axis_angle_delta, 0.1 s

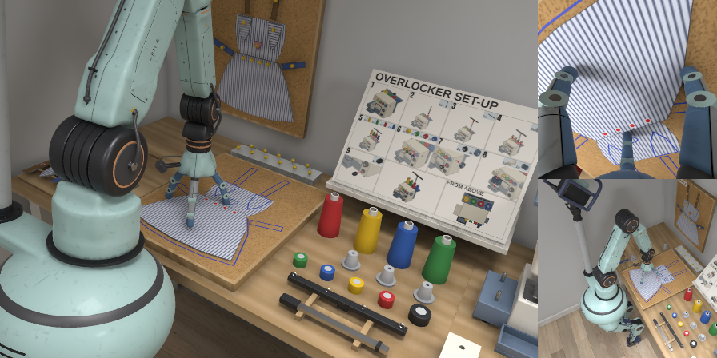R 274 30 17, -9 -3 -100, 86 49 -9, 142, tips 0 -82 147, 73 43 146, -71 41 146. Base. Camera -525 -574 668, 78 40 -49, 50 -86 9

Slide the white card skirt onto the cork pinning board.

position: -0.3 -0.2 -0.2; rotation: -0.86 0.37 0.35 0.9; gripper: 13.5; thumb: 0.0 0.0 0.0; index: -0.7 -0.9 0.4; middle: 0.1 0.0 0.1
base: 0.0 0.0 0.0
